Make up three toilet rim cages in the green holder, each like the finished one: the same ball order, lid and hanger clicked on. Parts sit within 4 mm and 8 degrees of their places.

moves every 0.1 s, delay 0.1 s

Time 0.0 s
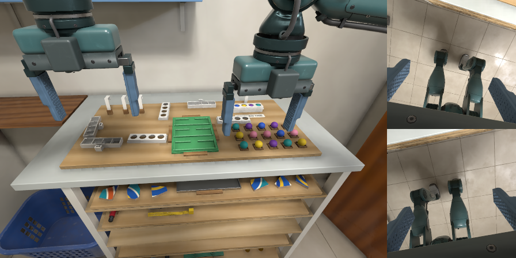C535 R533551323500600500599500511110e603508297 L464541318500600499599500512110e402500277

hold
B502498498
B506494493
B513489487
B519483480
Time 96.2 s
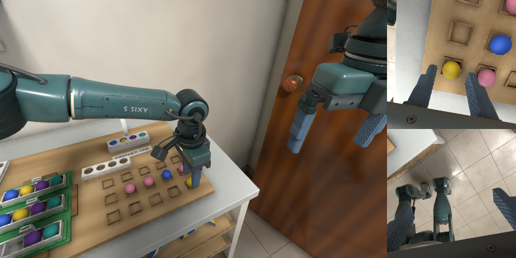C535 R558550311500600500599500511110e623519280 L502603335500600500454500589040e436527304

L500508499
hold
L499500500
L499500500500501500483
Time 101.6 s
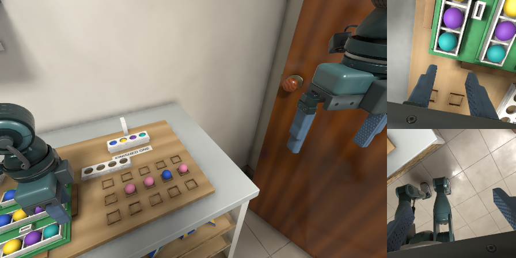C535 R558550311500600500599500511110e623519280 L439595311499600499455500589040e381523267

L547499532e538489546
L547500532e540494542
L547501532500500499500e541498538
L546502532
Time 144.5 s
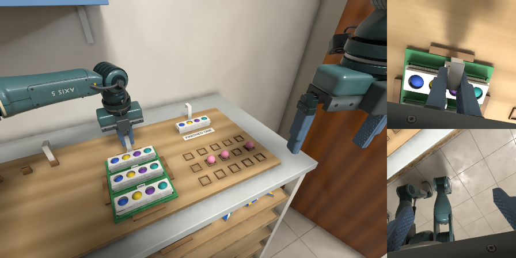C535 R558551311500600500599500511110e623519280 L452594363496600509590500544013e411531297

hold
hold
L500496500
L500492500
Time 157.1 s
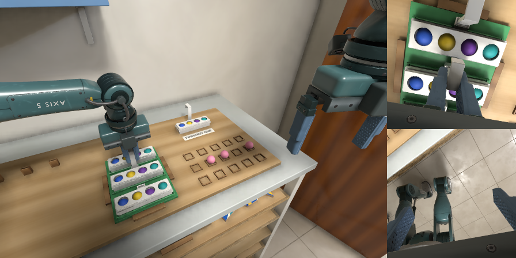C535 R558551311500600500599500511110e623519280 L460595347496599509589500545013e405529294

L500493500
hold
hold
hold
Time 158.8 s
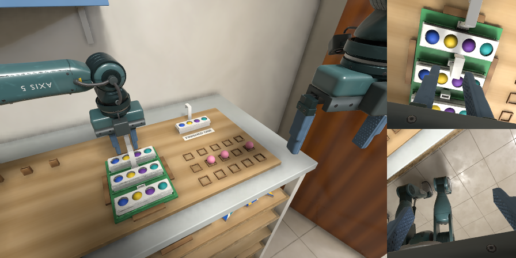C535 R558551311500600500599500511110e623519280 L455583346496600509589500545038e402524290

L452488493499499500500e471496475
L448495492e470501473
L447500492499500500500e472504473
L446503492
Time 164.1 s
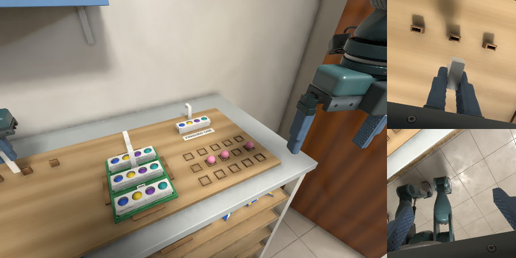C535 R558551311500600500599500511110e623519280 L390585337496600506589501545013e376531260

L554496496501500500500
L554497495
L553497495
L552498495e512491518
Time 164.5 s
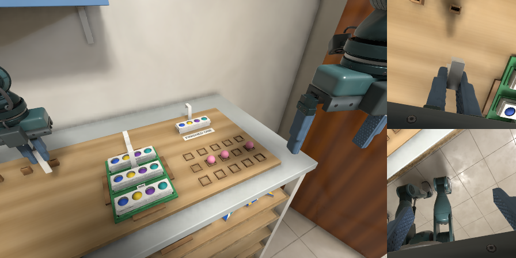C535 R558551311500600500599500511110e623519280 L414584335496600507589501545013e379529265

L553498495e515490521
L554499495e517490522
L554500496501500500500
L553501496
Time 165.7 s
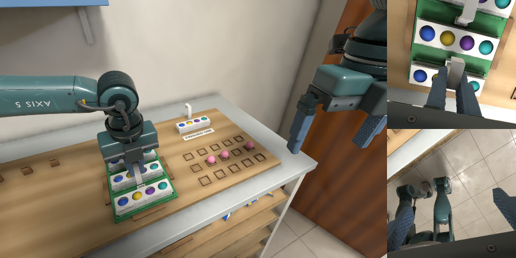C535 R558551311500600500599500511110e623519280 L469589329495600509589501545013e404523292

hold
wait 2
L500502500
L500505500
L500506500
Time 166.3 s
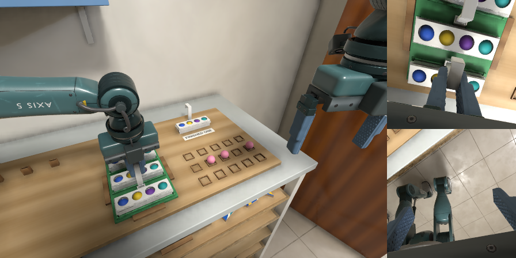C535 R558551311500600500599500511110e623519280 L469590329495600509589500545013e404524292

L500506500
L500507500
L500508500
L500508500
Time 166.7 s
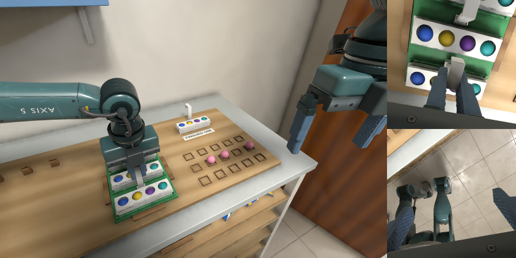C535 R558551311500600500599500511110e623519280 L469593329495600509589500545013e404525292

L500507500
L500508500
L500510500
L499514500
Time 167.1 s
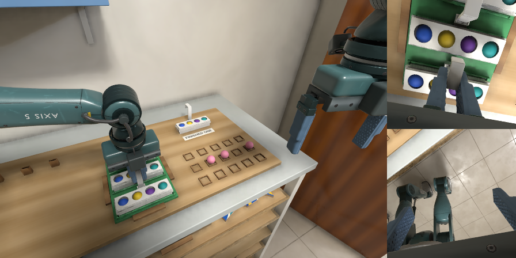C535 R558551311500600500599500511110e623519280 L469595330495599509589500545013e405527293

L499517500
hold
hold
L500512500
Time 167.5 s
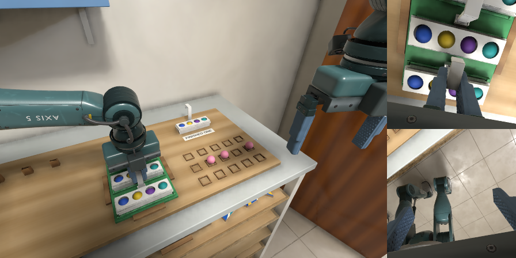C535 R558551311500600501599500511110e623519281 L469595330495599510589500545013e404527293

L500506500
L500500500
L500495499
L500494499
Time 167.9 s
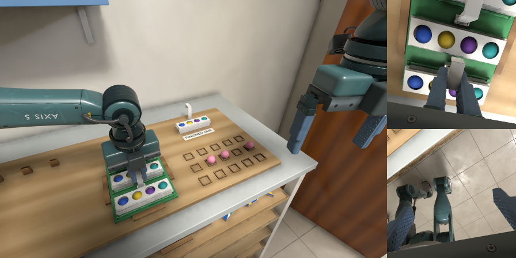C535 R558551311500600500599500511110e623519280 L469594329495599509589500545013e404526292

hold
hold
L500499500
hold
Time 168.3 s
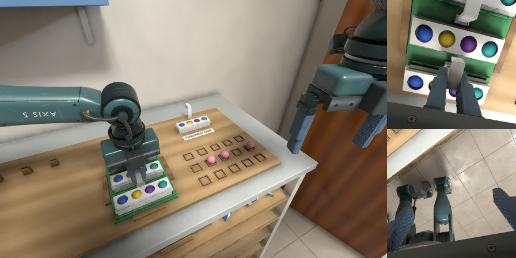C535 R558551311500600500599500511110e623519280 L469594329495600509589500545013e404526292

hold
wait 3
L499503500
L499505500500500500519
L500505500
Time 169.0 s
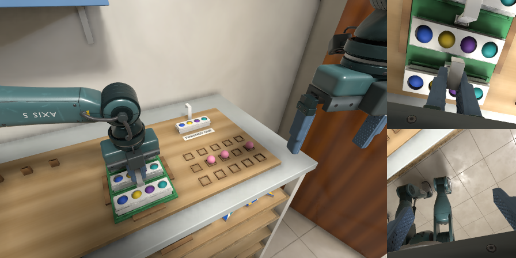C535 R558551311500600500599500511110e623519280 L468595329495600509589500545019e404526292

hold
L500501500
hold
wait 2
L500493500
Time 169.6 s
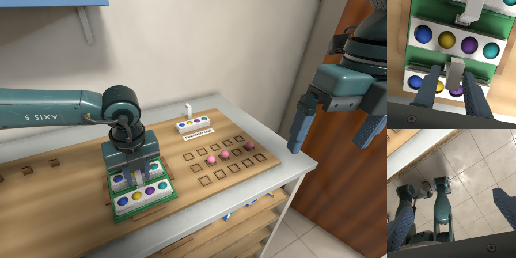C535 R558551311500600500599500511110e623519280 L468595329495600509589500545032e404527292

L500485500
L500476498
L499471494499500500538
L495470482498500499500e491483488
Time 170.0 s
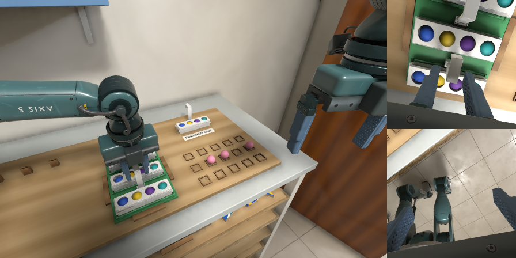C535 R558551311500600500599500511110e623519280 L468587329495600509589500545032e403523291

L490472469497500498500
L487476460497500498500
L486481457496500498500
L486486457496500498500
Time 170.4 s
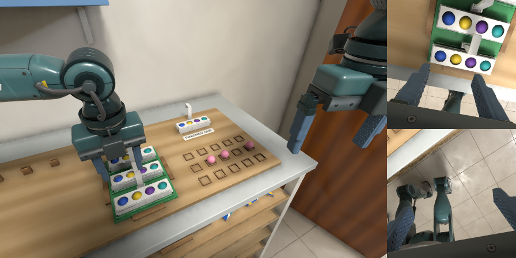C535 R558551311500600500599500511110e623519280 L464576315498600505589500545067e394518281

L488491461496500499500
L491497471497500499500e487498484
L495501482498500499500
L497501491
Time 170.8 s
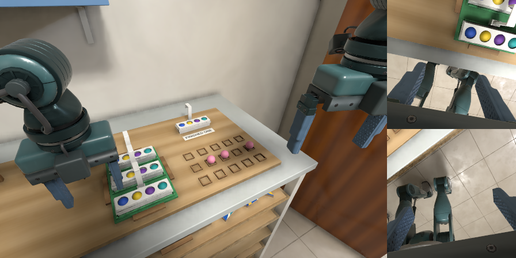C535 R558551311500600500599500511110e623519280 L459573299500600500589500545070e388517274

hold
L500500500
hold
hold
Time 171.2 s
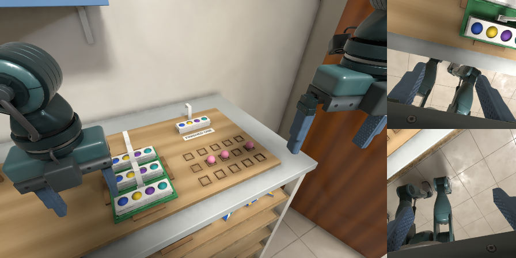C535 R558551311500600500599500511110e623519280 L459573298500600500589500545070e387517274

hold
hold
hold
hold
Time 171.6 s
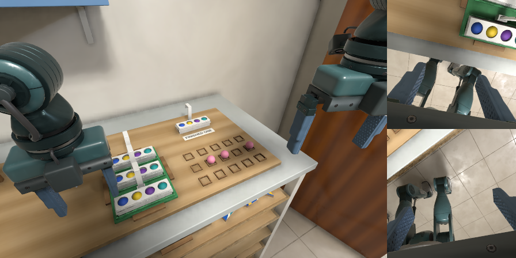C535 R558551311500600500599500511110e623519280 L459573298500600500589500545070e388517274

hold
hold
hold
hold
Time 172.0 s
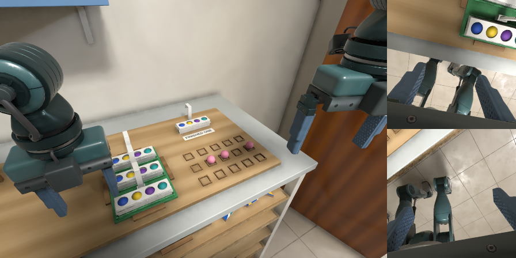C535 R558551311500600500599500511110e623519280 L459573298500600500589500545070e388517274

done
